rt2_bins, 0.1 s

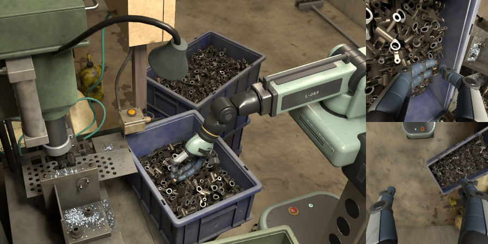R 616 90 387, 1 0 -100, 0 100 0, 126, tips 0 -75 146, 12 74 147, -12 74 147. L 41 720 66, -7 50 -86, -10 86 51, 4, tips 0 28 144, 12 8 143, -12 6 144. Camera -778 1093 1078, 68 -31 -66, -36 -93 5

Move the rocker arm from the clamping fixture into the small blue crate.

0 128 128 128 128 128 128 0 128 128 128 128 128 128 128 128 128 128 128 128 128 128 128 255 128 128 128 128 128 128 128 128 128
